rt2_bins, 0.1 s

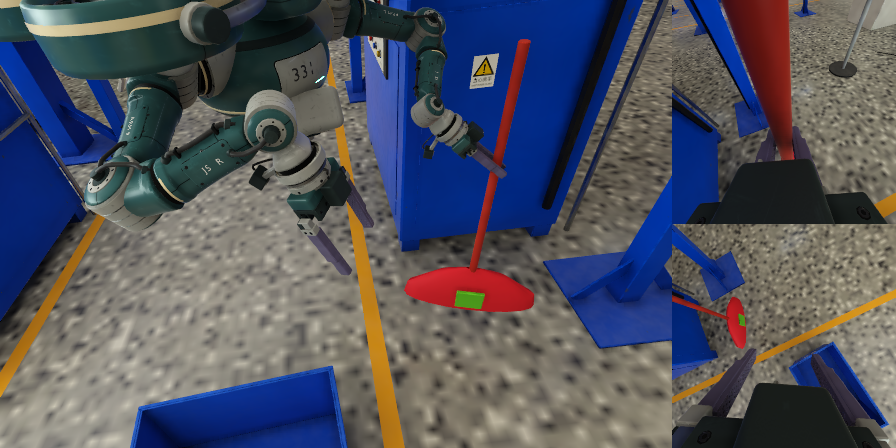R 381 -178 841, 28 26 -93, 25 -95 -19, 80. L 421 311 714, 69 36 -63, 46 -89 0, 20. Camera 656 -485 1251, -53 53 -66, 75 65 -9

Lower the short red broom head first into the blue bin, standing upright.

0 136 130 141 136 117 134 0 129 115 133 128 128 114 255
